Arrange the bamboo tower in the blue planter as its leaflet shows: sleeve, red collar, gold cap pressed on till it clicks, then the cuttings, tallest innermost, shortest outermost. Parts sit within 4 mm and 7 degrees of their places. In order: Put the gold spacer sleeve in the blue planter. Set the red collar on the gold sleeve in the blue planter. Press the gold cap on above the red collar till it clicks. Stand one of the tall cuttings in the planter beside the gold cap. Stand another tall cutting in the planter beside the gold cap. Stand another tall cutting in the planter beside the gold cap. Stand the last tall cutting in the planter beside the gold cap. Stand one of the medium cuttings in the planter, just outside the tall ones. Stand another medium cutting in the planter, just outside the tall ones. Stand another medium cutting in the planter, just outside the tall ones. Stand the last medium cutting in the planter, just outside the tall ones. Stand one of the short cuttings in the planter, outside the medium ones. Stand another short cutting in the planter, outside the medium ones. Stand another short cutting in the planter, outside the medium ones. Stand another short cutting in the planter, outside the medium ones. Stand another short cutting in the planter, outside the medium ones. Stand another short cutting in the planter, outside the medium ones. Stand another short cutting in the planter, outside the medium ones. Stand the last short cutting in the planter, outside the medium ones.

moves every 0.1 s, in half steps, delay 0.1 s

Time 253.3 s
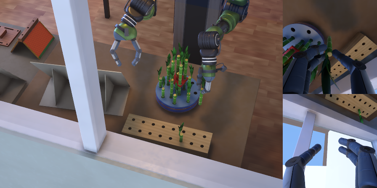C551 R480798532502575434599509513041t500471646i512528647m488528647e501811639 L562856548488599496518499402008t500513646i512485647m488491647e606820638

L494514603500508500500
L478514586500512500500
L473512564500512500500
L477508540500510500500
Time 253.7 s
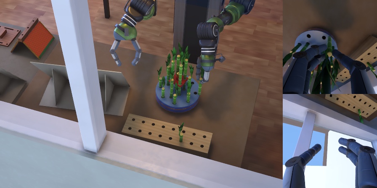C551 R480798532502575434599509513041t500471646i512528647m488528647e501811639 L561858564488599496514498401008t500513646i512485647m488491647e616818651

L482504523
L489502511502504500500
L494500506
hold
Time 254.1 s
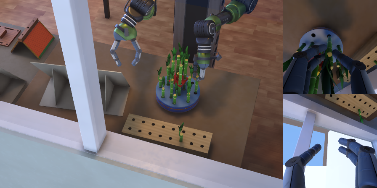C551 R479798532502575434599509513041t500471646i512528647m488528647e501811639 L558860568488599497510499401008t500513646i512485647m488491647e619817652

hold
hold
L500504502
L500512502498500500500
L500520502
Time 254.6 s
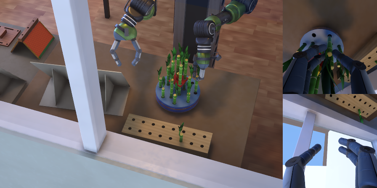C551 R480798532502575434599509513041t500471646i512528647m488528647e501811639 L558860568488599498510499401008t500513646i512485647m488491647e619817652

L502528502
L502540502
L500550502502500500500
L500552504502500498500
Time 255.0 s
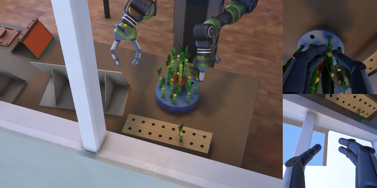C551 R480798532502575434599509513041t500471646i512528647m488528647e501811639 L558865568488599497510498401008t500513646i512485647m488491647e619817652

L500546502502500498500
L500534502
L500522502
hold
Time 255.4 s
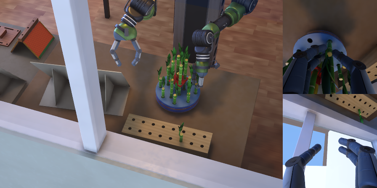C551 R479798532502575434599509513041t500471646i512528647m488528647e501811639 L558873568489599498510500401008t500513646i512485647m488491647e619817652

hold
L500500502
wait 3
Lt500498499i500502499m500501500
Lt500499500i500501500m500501500
Lt500501500i500499500m500499500
Lt500503500i500498500m500498500
Lt500504500i500496500m500496500
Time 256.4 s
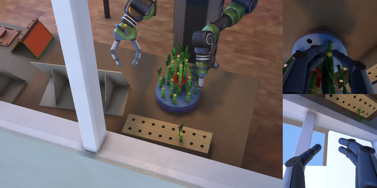C551 R480798532502575434599509513041t500471646i512528647m488528647e501811639 L558874568489599498510499401010t500514646i512484647m488490647e619817652

L500500502t500505500i500495500m500495500
Li500497500m500493500
Li500500499
Li500502499
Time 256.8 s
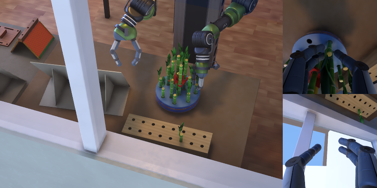C551 R479798532502575434599509513041t500471646i512528647m488528647e501811639 L558874568489599498510499401020t500519646i512480647m488485647e619817652

hold
Li500501500
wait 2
L508486503t500507500i500493500m500493500
L516474503
L524460504i500494500
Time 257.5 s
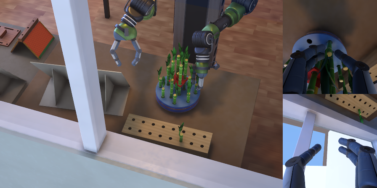C551 R479798532502575434599509513041t500471646i512528647m488528647e501811639 L558874568489599498510499401022t500520646i512481647m488481647e619817652

L528452504
L529446506
L526444504
L522448502500500498500
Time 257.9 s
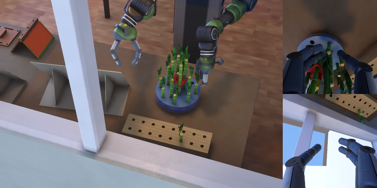C551 R480798532502575434599509513041t500471646i512528647m488528647e501811639 L563866569489599498510499401034t500526646i512475647m488475647e620816655

L522454498502500494500
L525462490503500488500
L528468478503500482500
L525474456502498480500
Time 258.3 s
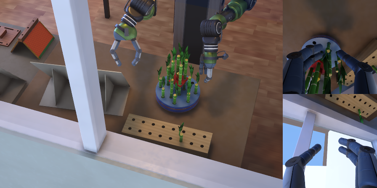C551 R480798532502575434599509513041t500471646i512528647m488528647e501811639 L567858568492600499510500401034t500526646i512475647m488475647e619816656

L517478433501496480500
L497480404497492488500
L473478380496490498500
L452480365495488508500
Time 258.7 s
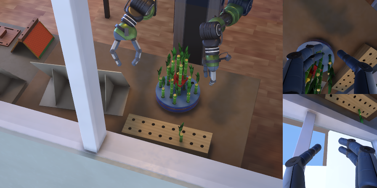C551 R480798532502575434599509513041t500471646i512528647m488528647e501811639 L570854558502600500512499401034t500526646i512475647m488475647e612819647

L441482360497486514500
L434488363497486518500
L432488363499486520500
L432488365499488518500
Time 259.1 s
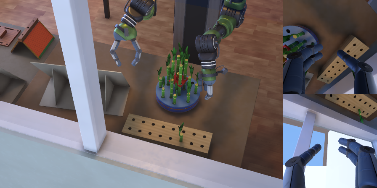C551 R479798532502575434599509513041t500471646i512528647m488528647e501811639 L561852534496600498520499402034t500526646i512475647m488475647e599819626

L434484369499490516500
L439484382497492514500
L447484402495496510500
L461486431494498506500
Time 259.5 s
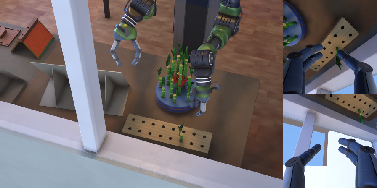C551 R479798532502575434599509513041t500471646i512528647m488528647e501811639 L549850511486599498526502403034t500526646i512475647m488475647e589814605

L475488456494498504500
L488492479
L495496492
hold
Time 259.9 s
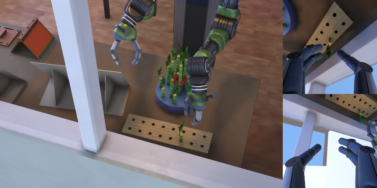C551 R479798532502575434599509513041t500471646i512528647m488528647e501811639 L544848500483598496527501404034t500526646i512475647m488475647e585810597

hold
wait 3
L500500504
hold
hold
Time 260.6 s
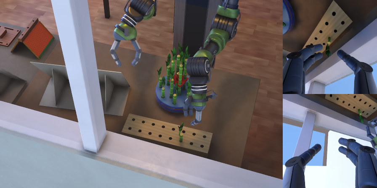C551 R479798532502575434599509513041t500471646i512528647m488528647e501811639 L544848500483598495528500404034t500526646i512475647m488475647e585810596

hold
L500522502
L500548502
L496576500
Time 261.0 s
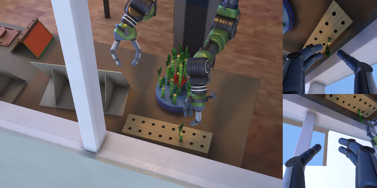C551 R479798532502575434599509513041t500471646i512528647m488528647e501811639 L544850500483598495527500404034t500526646i512475647m488475647e585810597

L490584499t500499500m500501500
L480584498t500497499i500502499m500502499
L472576496t500496500i500503500m500504500
L469564494t500495500i500505500m500505500
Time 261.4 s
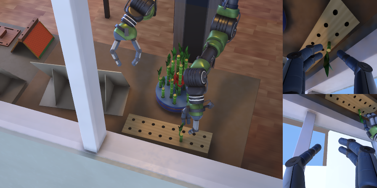C551 R480798532502575434599509513041t500471646i512528647m488528647e501811639 L541864500483598496528500404032t500525645i512476646m488476646e585810597

L469554494t500495500
L476540496t500495500i500505500m500505500
L482526497t500496500i500505500m500504500
L490514501i500501500m500502500
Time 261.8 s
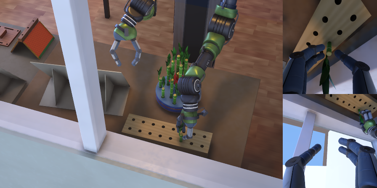C551 R479798532502575434599509513041t500471646i512528647m488528647e501811639 L537874498483598496528500404021t500519645i512481646m488481647e582808594

Lt500498500i500501500m500502500
Li500501500
Lt500496500i500504500m500504500
Lt500495500i500505500m500505500
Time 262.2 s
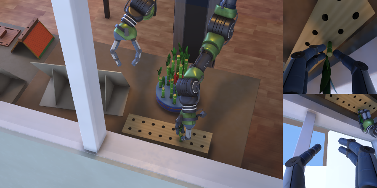C551 R480798532502575434599509513041t500471646i512528647m488528647e501811639 L536875498483598495528500404016t500517646i512483646m488484647e581807593

Lt500495500i500505500m500505500
Lt500499500i500505500m500501500
Lt500501500i500505500m500499500
Li500505500
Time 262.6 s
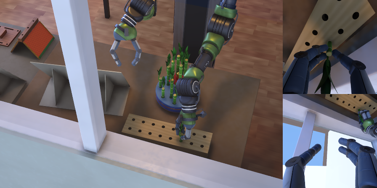C551 R479798532502575434599509513041t500471646i512528647m488528647e501811639 L536875498483598495528500404009t500513646i512488647m488486647e581807593

Li500505500
Lt500496499i500501499m500503499
hold
hold
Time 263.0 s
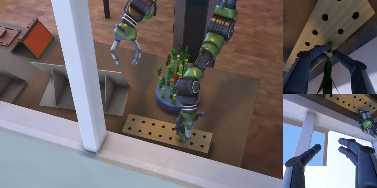C551 R479798532502575434599509513041t500471646i512528647m488528647e501811639 L536875498483598495528500404008t500514646i512491647m488487647e581807593

L500492502
L500486502i500502500
L498468502
L500450502
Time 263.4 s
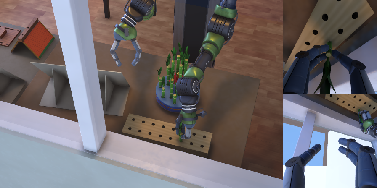C551 R479798532502575434599509513041t500471646i512528647m488528647e501811639 L536874498483598495528500404006t500512645i512490647m488487646e581807593

L500430502
L500422502
L500428502
L500442502
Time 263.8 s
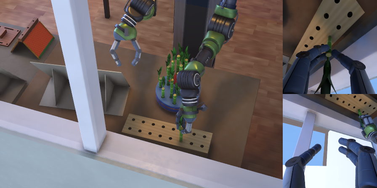C551 R479798532502575434599509513041t500471646i512528647m488528647e501811639 L536863498483598495528500404006t500512645i512490647m488487646e582808594

L500466502
hold
L500494502
hold
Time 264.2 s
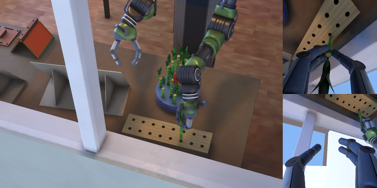C551 R479798532502575434599509513041t500471646i512528647m488528647e501811639 L535857498483598495528500404006t500512645i512490647m488487646e582807594

hold
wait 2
L503496510
L507494519500496500500
L517492537500492500500
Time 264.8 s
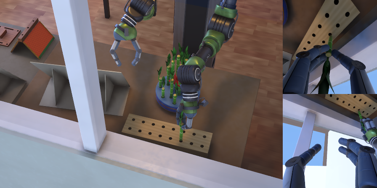C551 R479798532502575434599509513041t500471646i512528647m488528647e501811639 L536857498483598495528500404006t500512645i512490647m488487646e582807594

L526488554500486500500
L537486571502484500500
L544486583502482500500
L551488592504480500500
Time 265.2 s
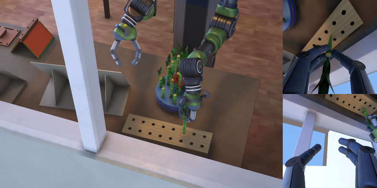C551 R479798532502575434599509513041t500471646i512528647m488528647e501811639 L540855508483598494535500406006t500512645i512490647m488487646e585811601

L555488598504480500500
L560490606504480500500
L562490610506480500500
L563490614506480500500
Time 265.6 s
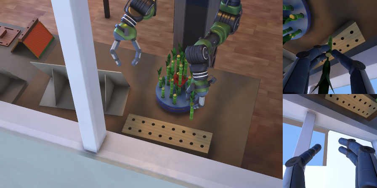C551 R479798532502575434599509513041t500471646i512528647m488528647e501811639 L550853524484598494546502411006t500512645i512490647m488487646e592817615

L563488614506480502500
L563486616504478502500
L563484616504478500500
L559482616502478500500
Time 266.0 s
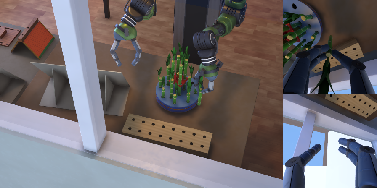C551 R480798532502575434599509513041t500471646i512528647m488528647e501811639 L561851544483598494557504418006t500512645i512490647m488487646e602820631

L553482616502480500500
L539488615
L522496613502496500500
L500512602502510500500
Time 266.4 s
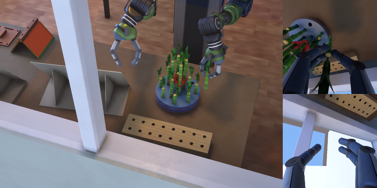C551 R480798532502575434599509513041t500471646i512528647m488528647e501811639 L569848563484598493565505424006t500512645i512490647m488487646e612819647

L481526590502520500500
L463538573502528500500
L452542560502530500500
L449540546502528500500
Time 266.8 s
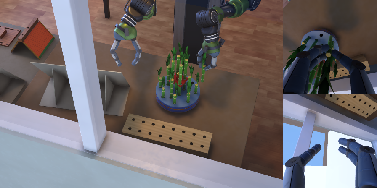C551 R480798532502575434599509513041t500471646i512528647m488528647e501811639 L566853578484599495556505417006t500512645i512490647m488487646e624816655

L452534534500522500500
L463526521500516500500
L473516512500510502500
L486508507500506502500
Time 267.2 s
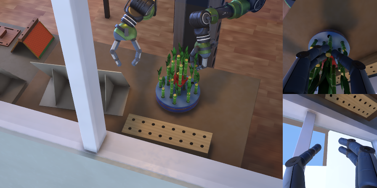C551 R479798532502575434599509513041t500471646i512528647m488528647e501811639 L558859584484599497545505411006t500512645i512490647m488487646e627815652

hold
hold
L500500502
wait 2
L500506502
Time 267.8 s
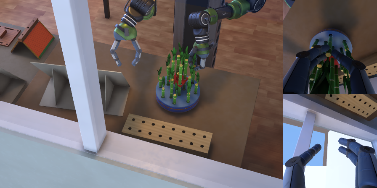C551 R480798532502575434599509513041t500471646i512528647m488528647e501811639 L557860584483599498543505410006t500512645i512490647m488487646e627816652

L500512502502500500500
L500520504
L500528502
L500540502
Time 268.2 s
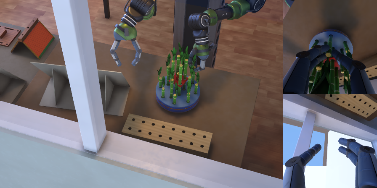C551 R480798532502575434599509513041t500471646i512528647m488528647e501811639 L557862584483599499543506410006t500512645i512490647m488487646e627816652

L500550502498500502500
L500552502
L500548502498500504500
L500534502
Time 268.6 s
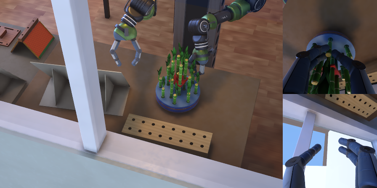C551 R479798532502575434599509513041t500471646i512528647m488528647e501811639 L557870584482598498543506410006t500512645i512490647m488487646e628815652

L500522502
hold
hold
hold
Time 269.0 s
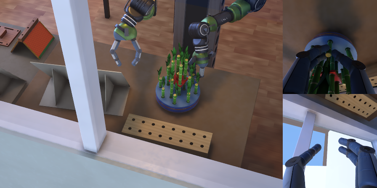C551 R479798532502575434599509513041t500471646i512528647m488528647e501811639 L557874584481598498543506410006t500512645i512491647m488487646e628815653

Lt500499500i500501499
Lt500499500m500501500
Lt500501500i500499500m500499500
Lt500502500i500497500m500497500
Lt500504500i500496501m500496500
Lt500505500i500495500m500495500
Lt500505500i500493500
Lm500498500
Lt500502500
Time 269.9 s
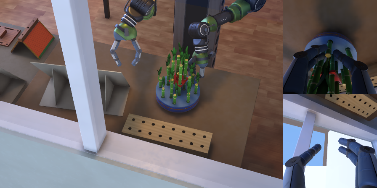C551 R480798532502575434599509513041t500471646i512528647m488528647e501811639 L557874584481598498543506410016t500517646i512485647m488483647e628815653

hold
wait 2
L506488506t500507500i500493500m500493500
L515476509
L521462512
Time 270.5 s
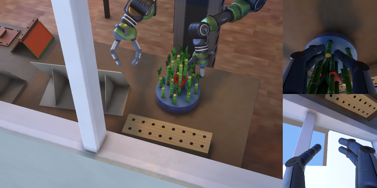C551 R479798532502575434599509513041t500471646i512528647m488528647e501811639 L557874584481598498543506410022t500520646i512481647m488481647e629815653

L525454514
L525448514t500501500
L525446512t500504500i500497500m500496500
L523440510500500498500t500508500i500492500m500492500
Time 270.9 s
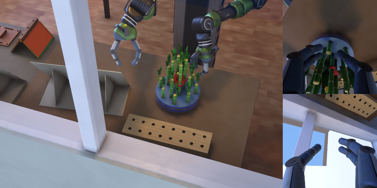C551 R480798532502575434599509513041t500471646i512528647m488528647e501811639 L561867586481598498543506410033t500526646i512475647m488475647e632813656

L524432504498500496500t500508500
L529422490492500495500
L534418471486496495500
L524414444478490500500m500499500
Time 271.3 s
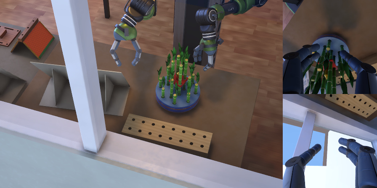C551 R480798532502575434599509513041t500471646i512528647m488528647e501811639 L565856586483598496543504410048t500533646i512468647m488468647e633812658

L508414417472482506500
L490416398469476514500
L478416389470472522500
L470416388470474528500
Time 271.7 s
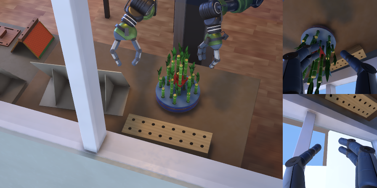C551 R480798532502575434599509513041t500471646i512528647m488528647e501811639 L567841574481596481551493414050t500534646i512467647m488467647e627814658

L464414390470476534500
L462412397469480536500
L461410405471484538500
L466416418475490536500
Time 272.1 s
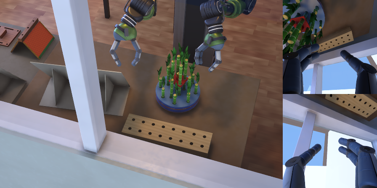C551 R479798532502575434599509513041t500471646i512528647m488528647e501811639 L561826554468587461565490424050t500534646i512467647m488467647e616818650

L471426434478492532500
L481446455486494523500
L488462471489496515500
hold
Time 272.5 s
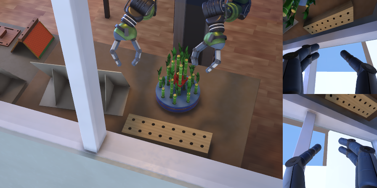C551 R479798532502575434599509513041t500471646i512528647m488528647e501811639 L556813541455573449570493429050t500534646i512467647m488467647e609820642

L498490496
hold
L500498502
hold
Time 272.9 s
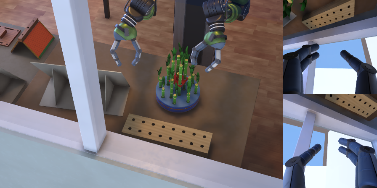C551 R480798532502575434599509513041t500471646i512528647m488528647e501811639 L555811539453571447571494430050t500534646i512467647m488467647e608820641

hold
hold
hold
hold
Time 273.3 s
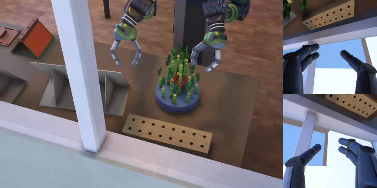C551 R479798532502575434599509513041t500471646i512528647m488528647e501811639 L555811538453571447571494430050t500534646i512467647m488467647e608820641

hold
hold
hold
hold
